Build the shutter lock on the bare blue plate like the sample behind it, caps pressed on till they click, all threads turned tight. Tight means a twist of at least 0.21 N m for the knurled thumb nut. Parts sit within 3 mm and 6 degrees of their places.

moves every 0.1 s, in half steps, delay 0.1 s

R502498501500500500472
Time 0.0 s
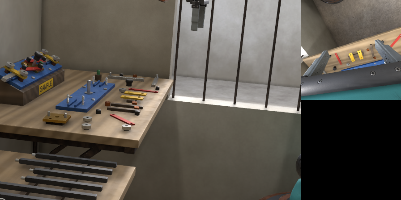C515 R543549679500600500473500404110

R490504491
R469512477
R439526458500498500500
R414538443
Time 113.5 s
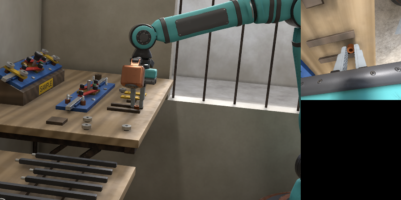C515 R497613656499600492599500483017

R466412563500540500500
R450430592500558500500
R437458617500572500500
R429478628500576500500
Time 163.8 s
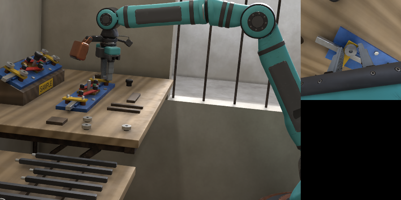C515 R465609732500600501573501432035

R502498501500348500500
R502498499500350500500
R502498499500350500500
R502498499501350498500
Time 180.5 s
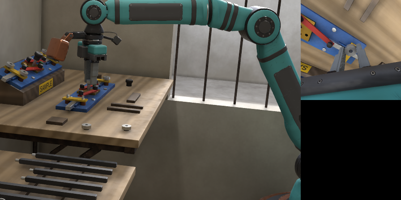C515 R457597662500600499569500427026

R494496648502420501500
R494496648500420500500
R493496647500420500500
R493498647500418500500
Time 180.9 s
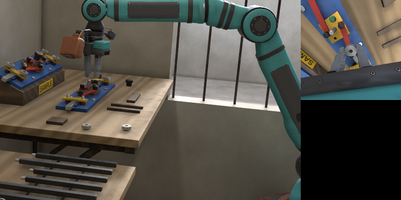C515 R456597686500600500593500464026

R493496647502418501500
R493496647502418501500
R493498647502418501500
R493500647500420500500
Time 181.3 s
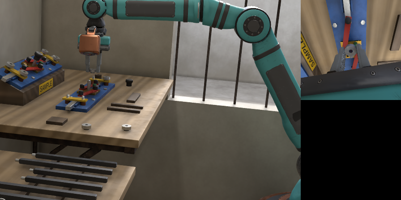C515 R454597709500600500600500509026

R494504643500430500500
R494512633500444500500
R495526600502464501500
R497540563
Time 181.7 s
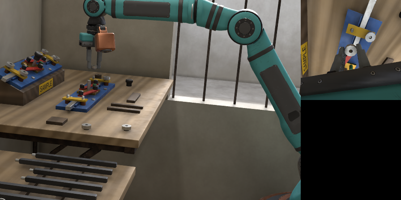C515 R452599730500600499591501542026

R501532527
R502518509502498501500
hold
R502498501
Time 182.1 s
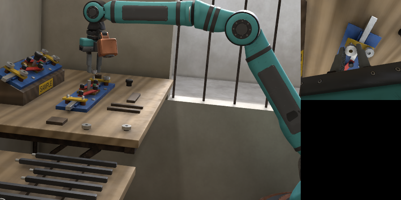C515 R452604734500600500589500545026

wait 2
R502502499
R504508499
R504514499
R504516499
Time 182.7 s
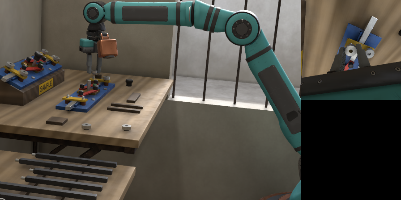C515 R452605734500600500589500545026

R502518501
R502518501
hold
R502506499
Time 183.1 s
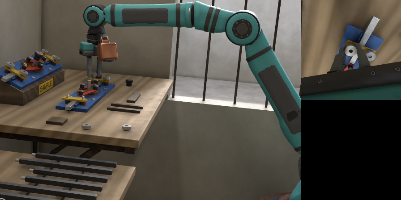C515 R452608734499600500589501545026

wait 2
R502500499501544498500
R502500499499588498500
R502500499498626499500
R502500499498640499500
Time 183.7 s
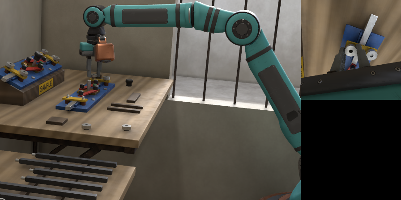C515 R452608734500600500598500520026

R504500501500642500500
R504500501500644500500
R502500501500644500500
R502500499500644500500
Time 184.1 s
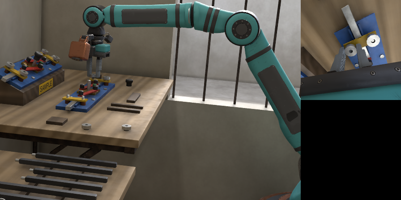C515 R452608734500600500584500446026

R502500499500644500500
R502500499500644500500
R502500499500644500500
R502500501500644500500
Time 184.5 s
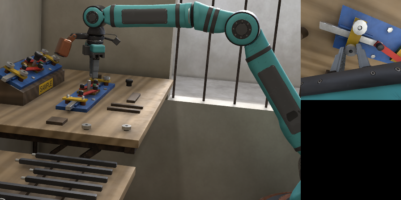C515 R452608734500600500521500402026

R502500501500644500500
R502500501500644500500
R502500501500644500500
R502500499500644500500
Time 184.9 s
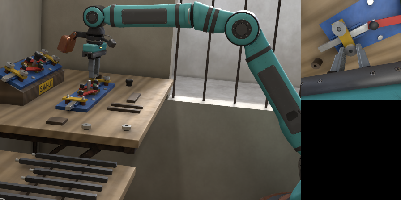C515 R452608734500600500445500417026

R502500499500646500500
R502500499500646500500
R502500501500644500500
R502500501500644500500
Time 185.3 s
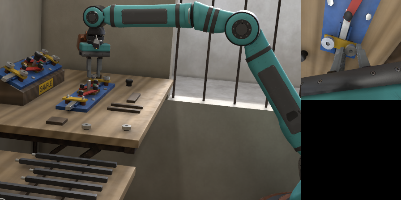C515 R452608734500600500402500481026

R504500501500644500500
R502500501500644500500
R502500501500644500500
R502500499500644500500
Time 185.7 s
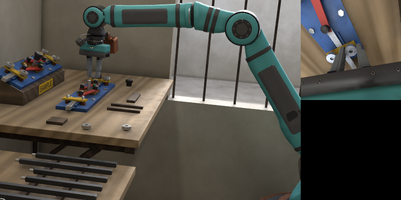C515 R452608734500600500417500556026

R502498499498644499500
R502498499498638499500
R504498499498600499500
R504498499500558500510
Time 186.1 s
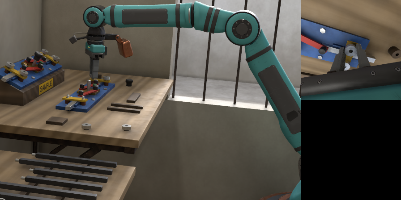C515 R452608734500600500481500598026

R504498499500520500509
hold
R502496501498500499500
R502496501498492499500
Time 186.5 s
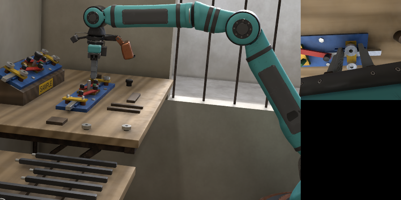C515 R453608734500600501497499600035

R502498501500454500500
R502498501500408500500
R502498499500370500500
R500496500500354500500
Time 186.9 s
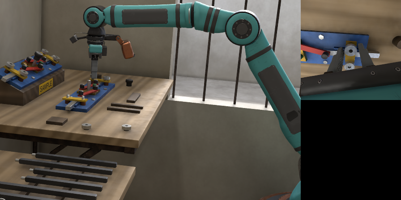C515 R453608734500600500469500595035

R502496501500350500500
R502496501502348501500
R502498499501348502500
R502498499501348502500
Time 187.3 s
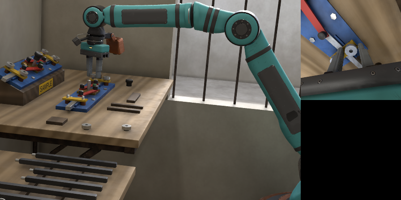C515 R453608734500600500409500542035

R502498499499350502500
R502496501500350500500
R502496501500350500500
R502496501500348500500
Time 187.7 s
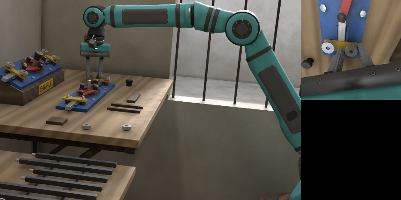C515 R453608734500600500408500461035

R502498499499348502500
R502498501499348502500
R502498501499350502500
R502496501500350500500
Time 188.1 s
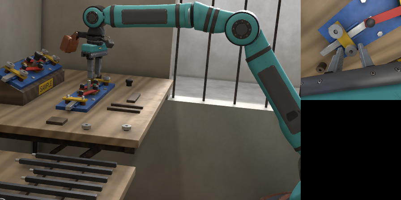C515 R453608734500600500468500405035

R502496501500350500500
R502496499500348500500
R502498501499348502500
R502498501500348500500
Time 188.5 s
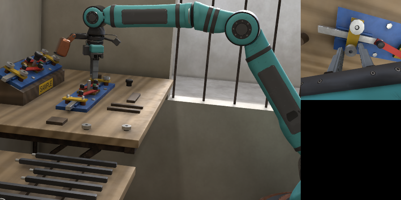C515 R453608734500600500549500413035

R502498501500348500500
R502498501500350500500
R502496499500350500500
R502496499500350500500
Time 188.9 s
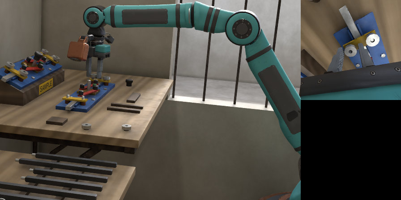C515 R453609734500600500598500478035

R502496499500348500500
R500498500500356500500
R502498501501394498500
hold
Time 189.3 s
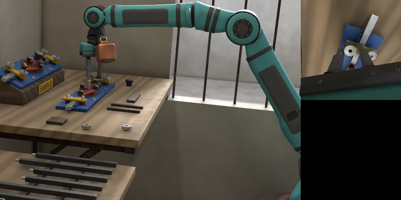C515 R453608734499600500583501556035

hold
R502496501500496500500
hold
hold
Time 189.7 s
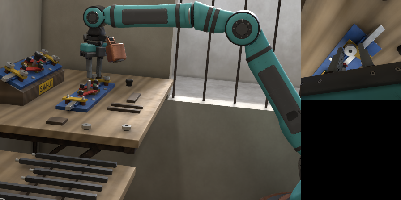C515 R453608734500600500572500569035

R502498499500546500465
R502498499500594500500
R502498499500634500500
R502498501500648500500
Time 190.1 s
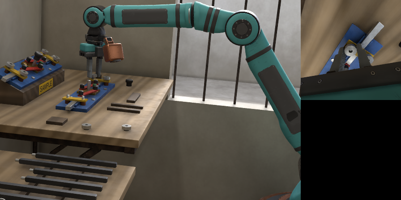C515 R452608734500600500588500547027

R502498501500650500500
R504498501500652500500
R504498501500652500500
R504498501500652500500
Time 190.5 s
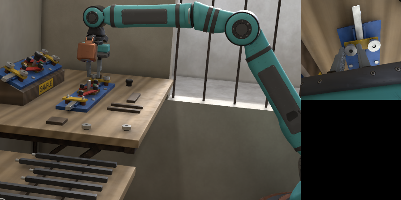C515 R452608734500600500594500467027

R504498501500652500500
R504498501500652500500
R504496501500652500500
R504496499500652500500
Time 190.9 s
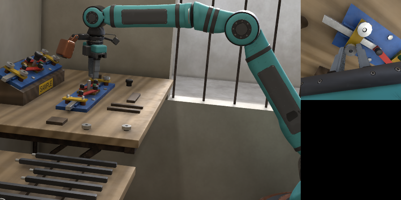C515 R452608734500600500538500408027

R504496499500652500500
R504496499500652500500
R504496499500652500500
R504496499500652500500
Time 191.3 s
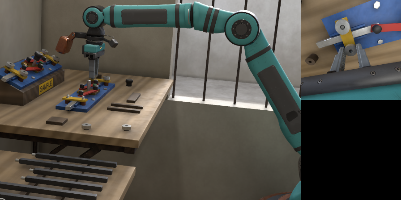C515 R452608734500600500457500410027

R504496499500652500500
R504496499500652500500
R504496499500652500500
R504496499500652500500
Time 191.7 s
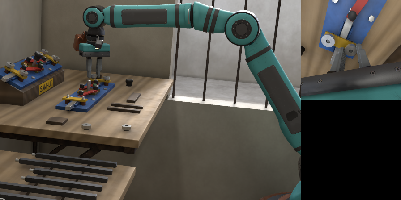C515 R452609734500600500404500472027

R504496499500652500500
R502496499500652500500
R502496499500652500500
R502496499500650500500
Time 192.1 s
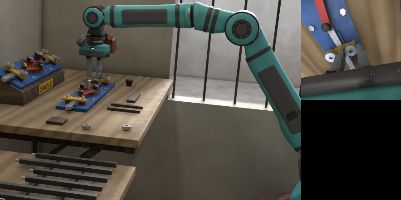C515 R452609734500600500415500553027

R502496499500650500500
R502496499500644500500
R502496499500606500500
R502498499500560500510
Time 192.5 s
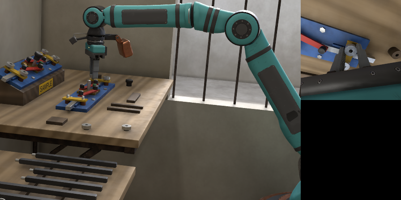C515 R452609734500600500480500598027

R502498499500522500508
hold
hold
R502498501499492502500
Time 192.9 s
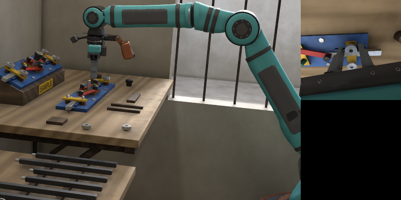C515 R453609734500600500497500600035

R502498501499452502500
R502496501500408500500
R502496501500370500500
R502498501500354500500
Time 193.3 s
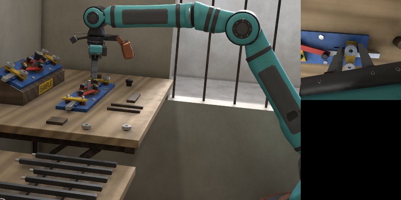C515 R453609734500600500469500595035

R502498501500350500500
R502498499502348501500
R502496499501348502500
R502496499501348502500
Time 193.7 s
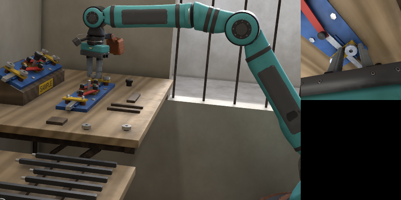C515 R452609734500600500409500542035

R502496501499350502500
R502498501500350500500
R502498501500348500500
R502498501500348500500
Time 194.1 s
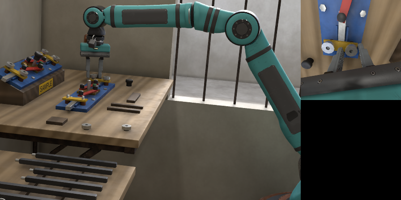C515 R452609734500600500408500461035

R502496499499348502500
R502496501499350502500
R502496499499350502500
R502498501499350502500
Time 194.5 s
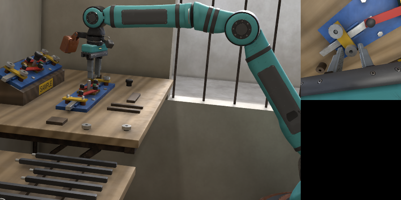C515 R453609734500600500468500405035

R502498501500348500500
R502498501500348500500
R502496501500348500500
R502496499500350500500
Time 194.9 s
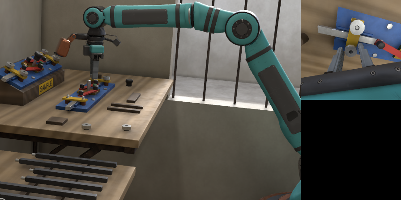C515 R453609734500600500549500413035

R502496501500350500500
R502498501500350500500
R502498501500348500500
R502498501500348500500
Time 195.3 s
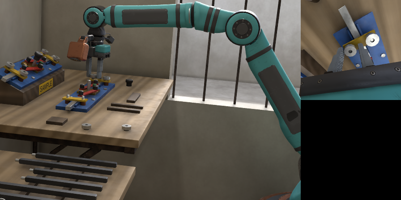C515 R453609734500600500597500478035

R502496499500348500500
R500496500500356500500
R500498500500396500500
R500498500501440498500
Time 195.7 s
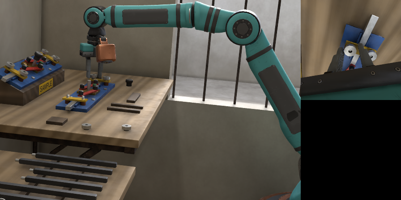C515 R453609734499600500583501556035

hold
hold
R502496499500500500500
hold
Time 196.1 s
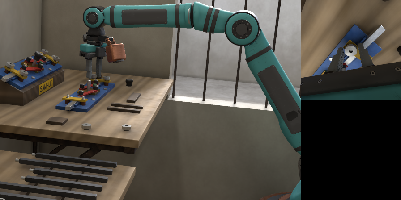C515 R452609734500600500572500570035

R502498499500526500465
R502498501500570500500
R502498501500614500500
R502498501500640500500
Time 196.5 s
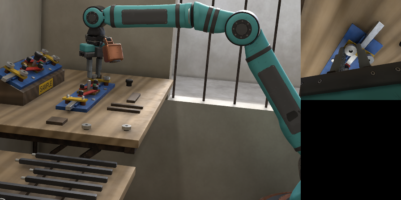C515 R452609734500600500588500547027

R502498501500650500500
R504498501500652500500
R504498501500652500500
R504498501500650500500
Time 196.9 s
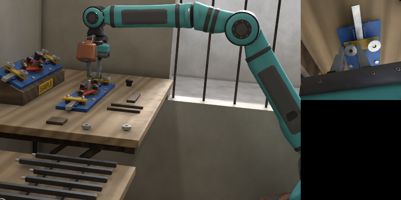C515 R452609734500600500594500466027

R504498501500650500500
R504498501500652500500
R504498501500652500500
R504498499500652500500
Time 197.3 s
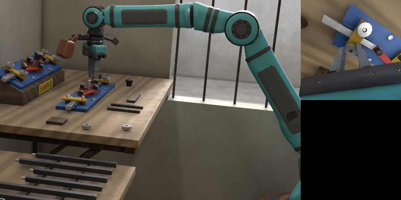C515 R452609734500600500538500408027

R504498499500650500500
R504498499500652500500
R504498499500652500500
R504496499500652500500
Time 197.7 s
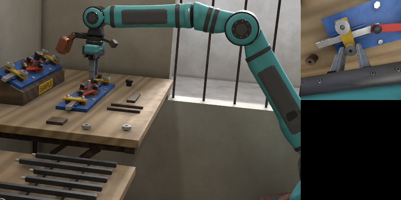C515 R452609734500600500457500410027

R504496499500650500500
R504496499500650500500
R504496499498650499500
R504496499498652499500
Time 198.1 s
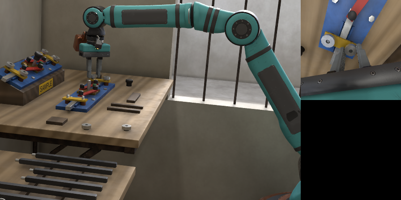C515 R452609734500600500404500471027

R504496499498652499500
R504496499500652500500
R502496499500652500500
R502496499500652500500
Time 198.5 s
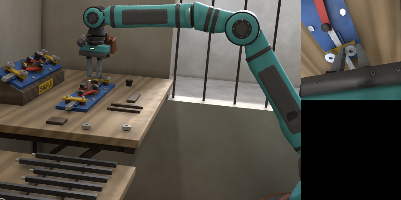C515 R452609734500600500415500552027

R502496499500650500500
R502496499500650500500
R502496499500626500500
R502498499500582500500
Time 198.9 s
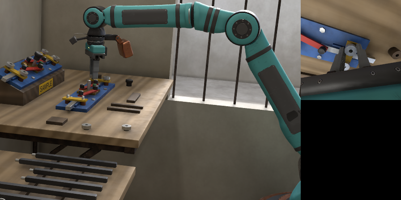C515 R452609734500600500480500598027

R502498499500538500510
R502498499500512500508
hold
hold
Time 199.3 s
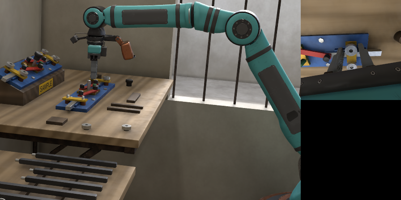C515 R453609734500600500497500600035

R502498501500474500500
R502498501500430500500
R502498501500386500500
R502496501500360500500
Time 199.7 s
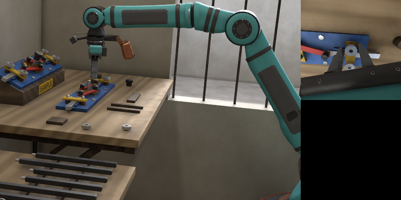C515 R453609734500600500469500595035

R502496501500352500500
R502496501500350500500
R502498499500348500500
R502498499499348502500
